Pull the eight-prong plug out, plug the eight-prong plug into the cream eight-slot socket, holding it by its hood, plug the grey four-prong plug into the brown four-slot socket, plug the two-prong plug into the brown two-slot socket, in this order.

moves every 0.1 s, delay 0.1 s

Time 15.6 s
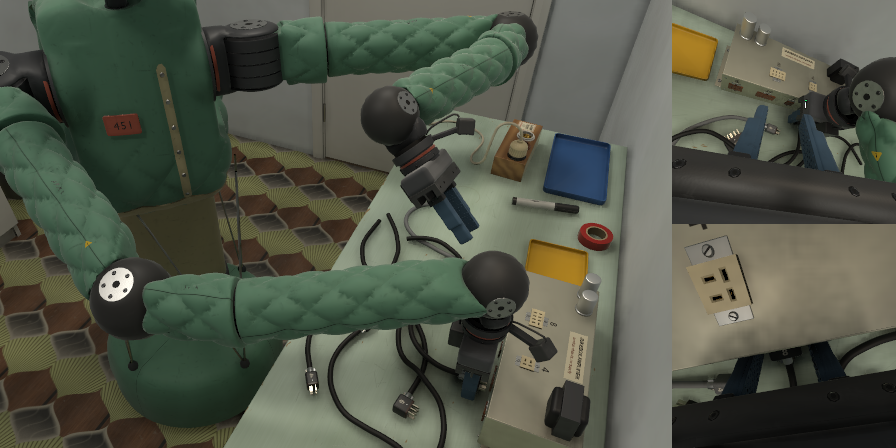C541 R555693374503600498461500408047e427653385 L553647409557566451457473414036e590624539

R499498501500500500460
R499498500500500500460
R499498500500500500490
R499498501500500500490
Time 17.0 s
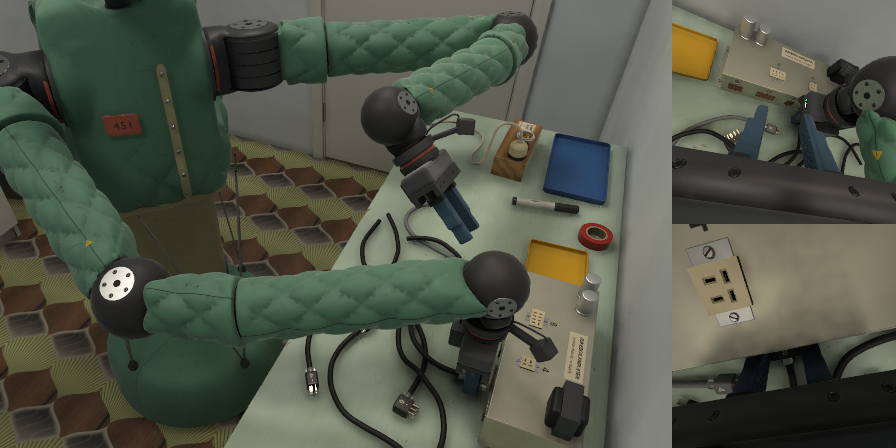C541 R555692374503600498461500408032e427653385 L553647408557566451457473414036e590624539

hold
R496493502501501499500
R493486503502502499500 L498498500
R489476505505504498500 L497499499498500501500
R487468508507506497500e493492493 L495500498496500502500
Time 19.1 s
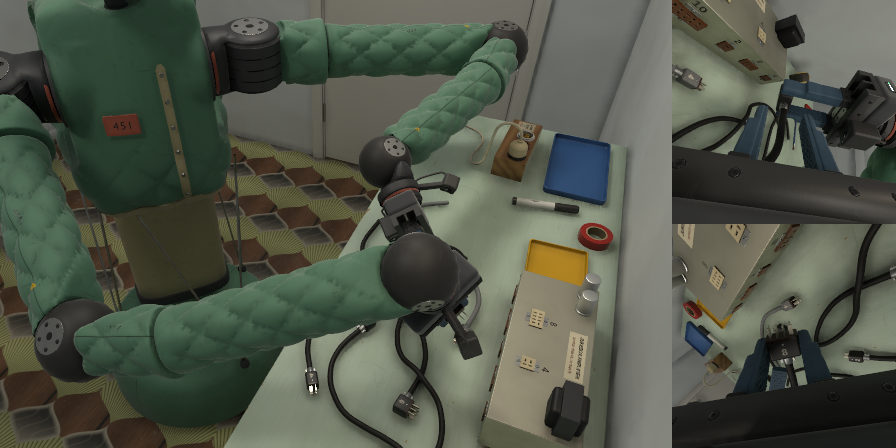C541 R544662384535583543429553454032e409664374 L539657394531536412467418454036e590633548

R498498500501500499500 L499499500
L500500496
L502502491
L505505483
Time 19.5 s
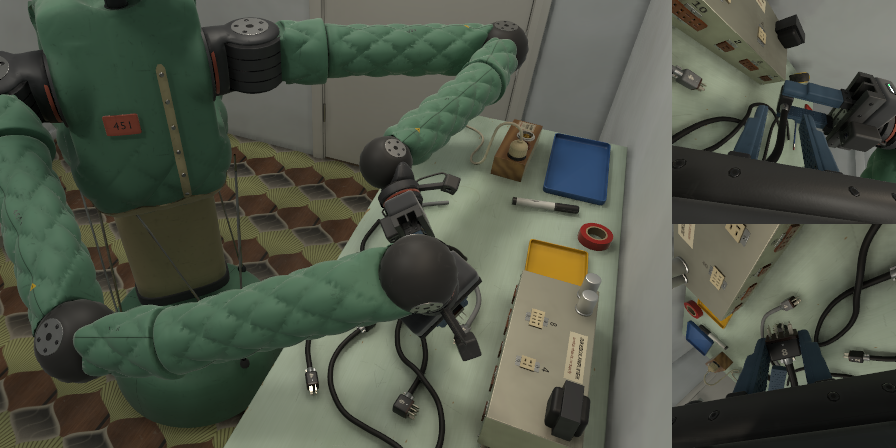C541 R544662384535583544429554454032e408665374 L539657393531536412467418454036e590633547

L507507478499500501500
L506507479
L504505485
L502502490
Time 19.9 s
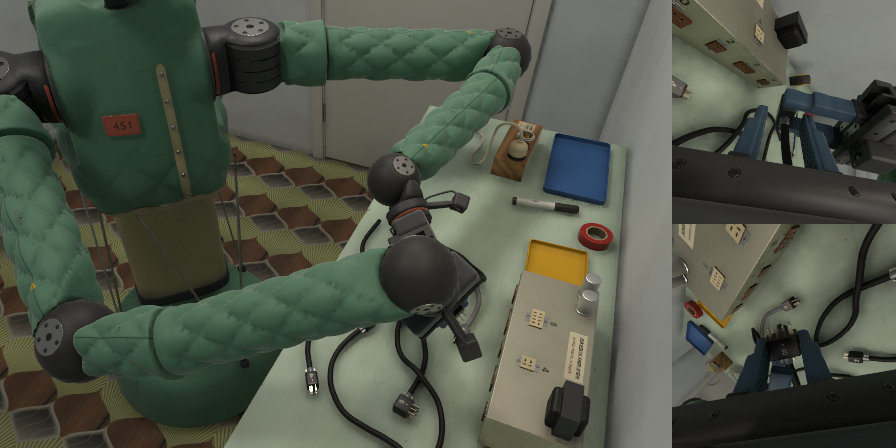C541 R544663384535583544429554454032e408665374 L542661385531536412468417454036e590634541

L500499495
R499498503 L500498498
L500498498500499500464
hold
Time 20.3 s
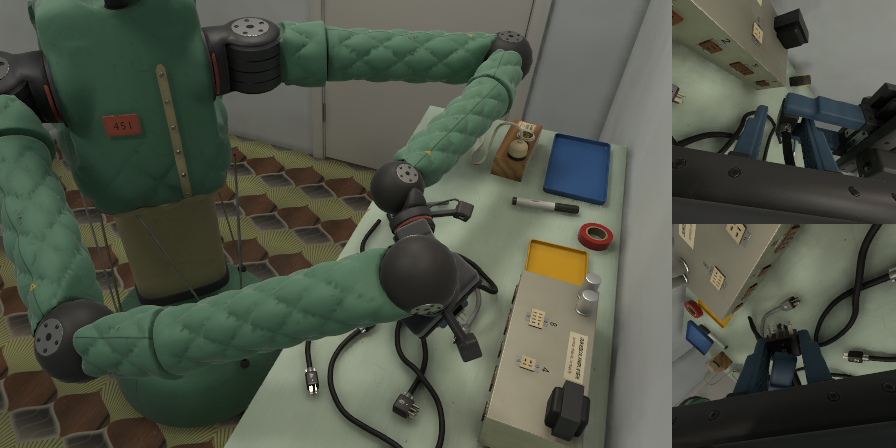C541 R544662384535583544429554454032e408665374 L543662383531536412468417455036e590635539

L499498499
hold
hold
hold
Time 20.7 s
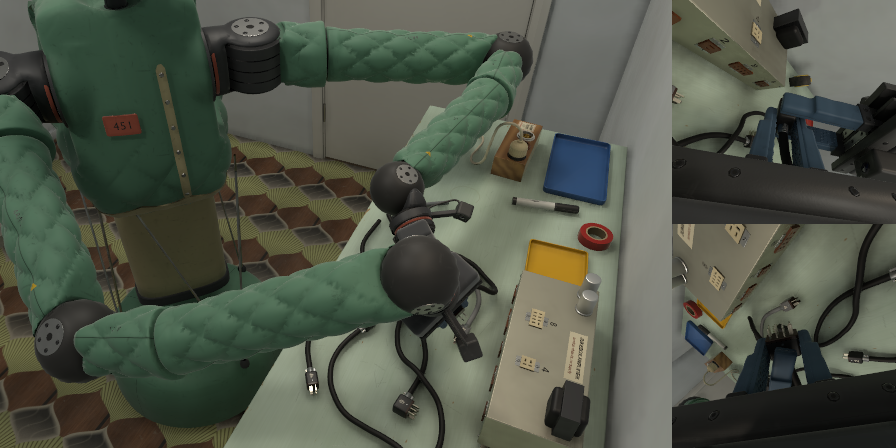C541 R544663384535583544429554454032e408665375 L543662383531536412468417454017e590635539

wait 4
R498497502500501500517
hold
hold
hold
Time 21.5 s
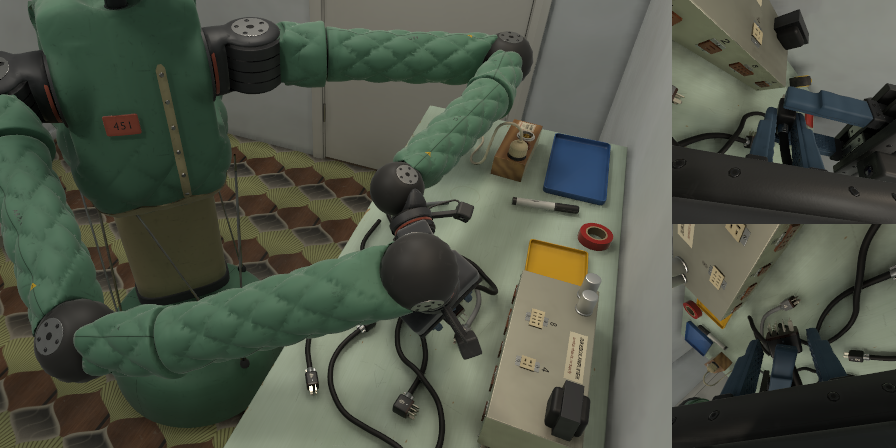C541 R544662384535583543429554454049e408664374 L543662382531536412468417454017e590635538

R498497499
R497494498
R494487495
R490478490 L499498501
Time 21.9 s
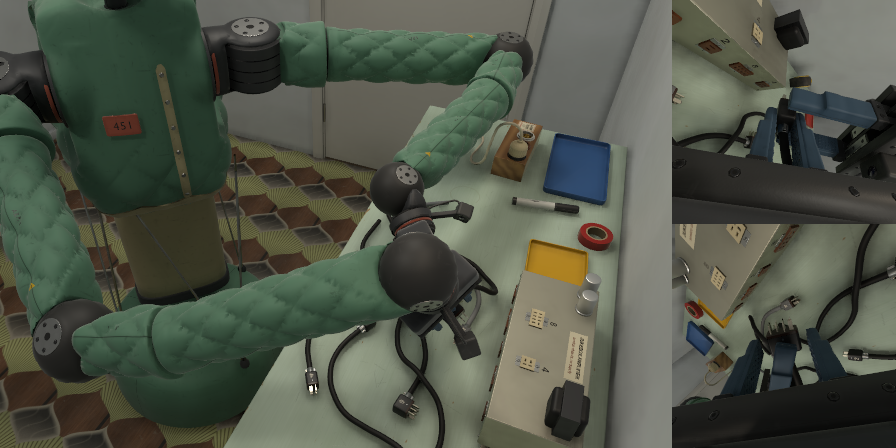C541 R543660383535583543429554455049e408663374 L543662382531536412468417454017e590635538

R488474488497499499500 L501498501501499502500
R489475489493498498500 L504498502502497505500
R492482493490497498500 L507498503503494508500
R496492498486497497500 L511498504505492512500
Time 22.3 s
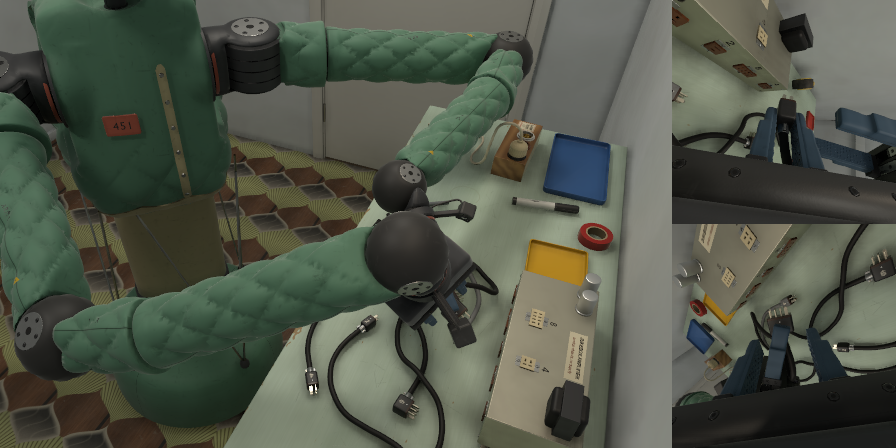C541 R539651378536585538431552450049e406658371 L545662383532540414474416452017e590634539

R498498500484496496500e499494498 L513499504506491515500
R499500501483496496500 L513499504506490515500
R499500502483496496500 L513499504506490515500
R499499502482496496500 L513499504506490515500
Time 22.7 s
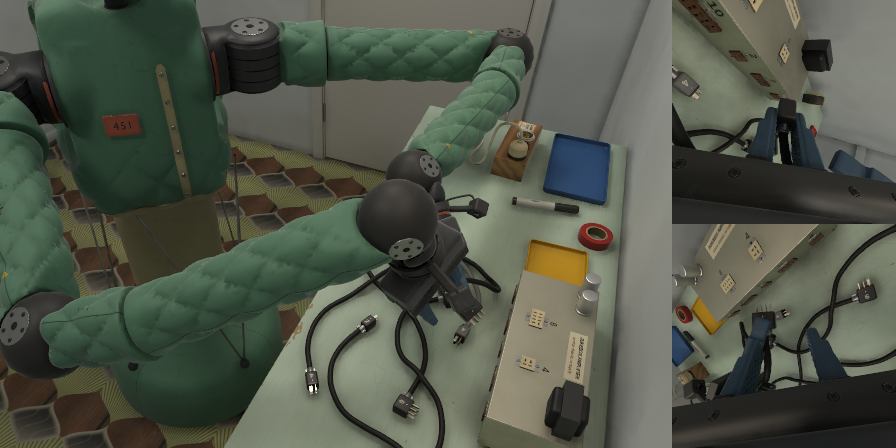C541 R539651378539590517437540433049e402653368 L551662384533556424503419442017e590632538

R499499502482496496500 L513498504506490515500
R499499502483496496500 L512498504505490515500
R500499501483496496500 L512498504505490515500e501496496
R500498502483496496500 L512499505506490515500e500496496
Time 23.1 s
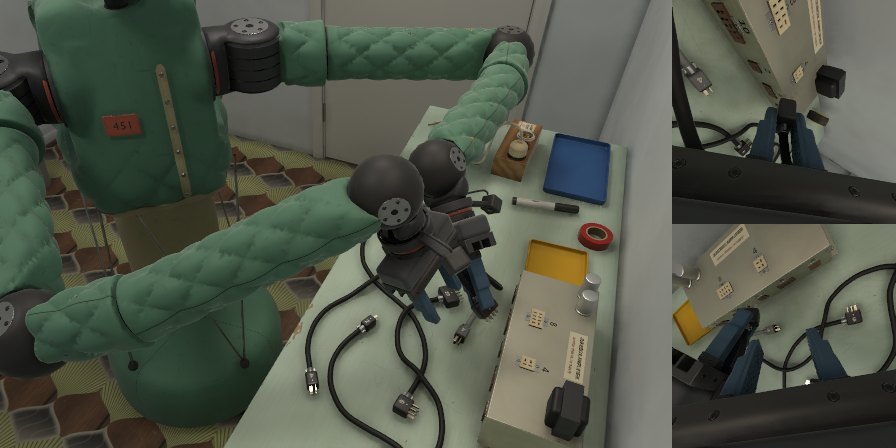C541 R539652379544590495444524421049e399649366 L558663386530569434530427438017e590631538

R499498502483496496500e500497499 L512499505506491515500e500497496
R499499502483496496500 L512499504506491515500
R500499502485496497500 L512498504506490515500
R499497501488497497500 L511497504505490515500
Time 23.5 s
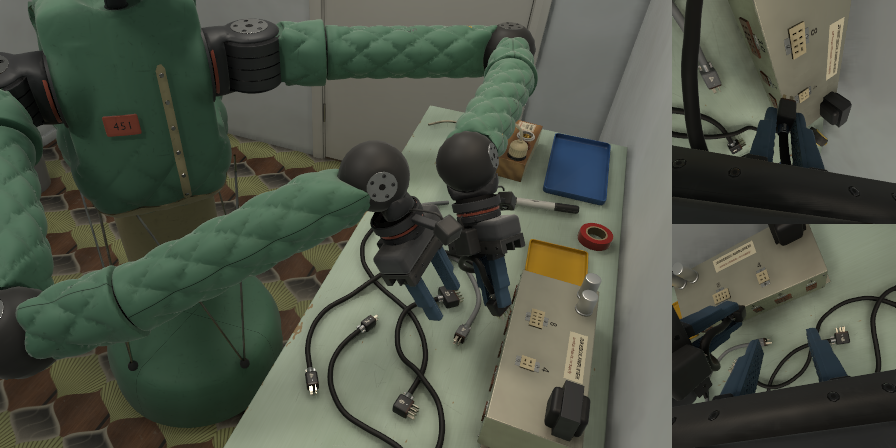C541 R540652379550583476450506414049e396646364 L563663388521580444555443439017e590629538

R499497502492498498500 L511498504505491515500
L511497504506491515500
L511497504506490515500
L510497504506490515500
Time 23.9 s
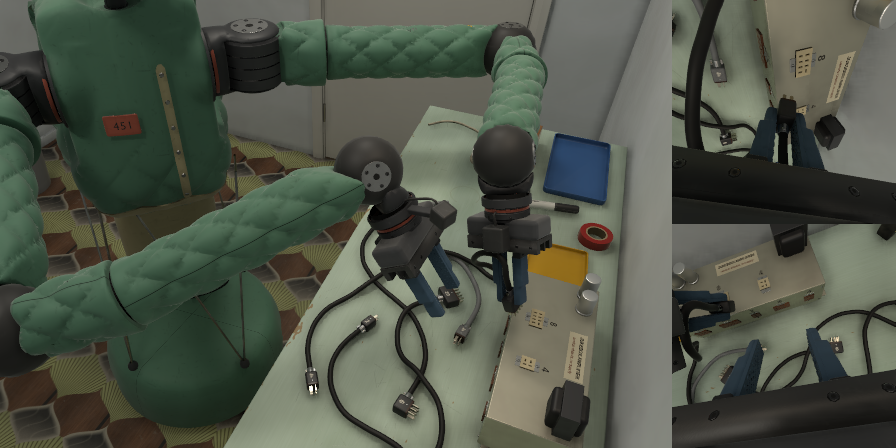C541 R540651380552581471451500413049e395645364 L568663389511587452572460443017e590629538

L510497504506490515500
L510497504506490515500
L511497504505491515500
L511498503505491514500
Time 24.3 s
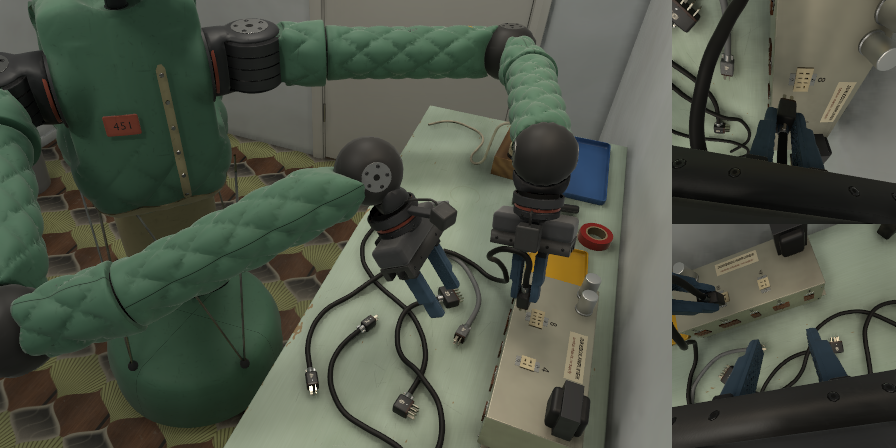C541 R540651380552581471451500413049e395645364 L573662391496592461586483452017e590629537

L511501502504492512500
L510506500503495508500
L509509499502497504500
L507510498
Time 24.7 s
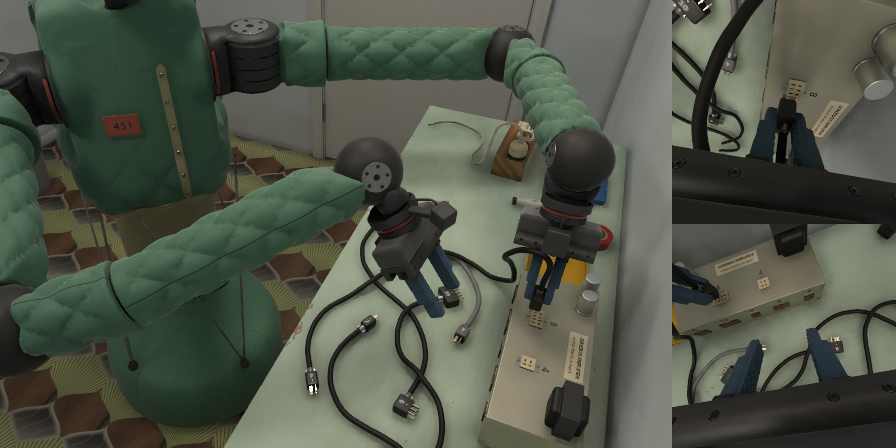C541 R540651380552581472451500413049e395645364 L579665391485593465592500461017e590630535

L504507498e501502494
L501502500e501500495
Le500501495
hold
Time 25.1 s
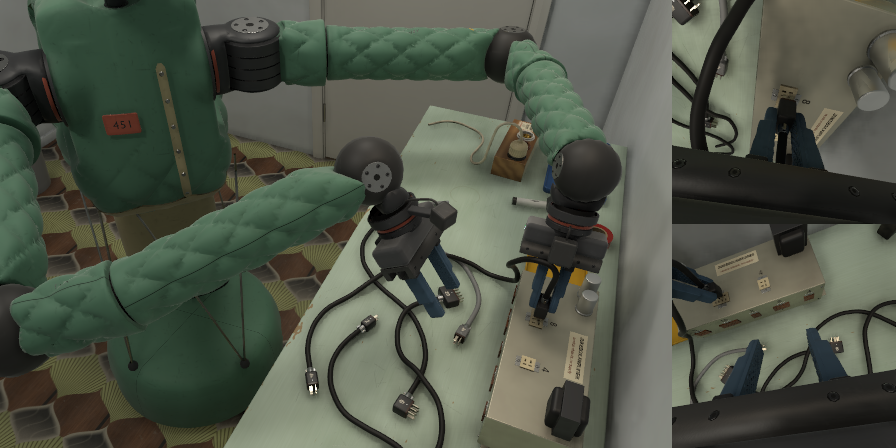C541 R540651380552581471451500413049e395645364 L580668390485593465592500461017e590630535

hold
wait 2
L498497500
hold
L498498500
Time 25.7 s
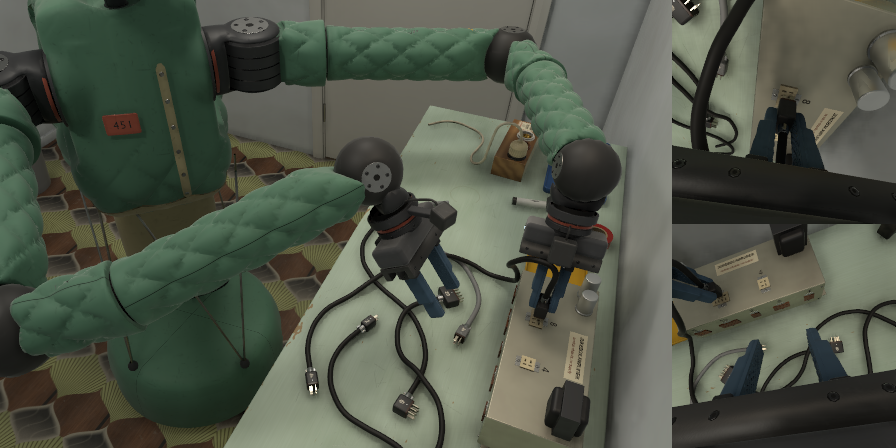C541 R540651380552581472451500413049e395645364 L580667390485593465592500461017e590630535

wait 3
L499499501500501500500
L499500501
L498501501499501500500
L498501501
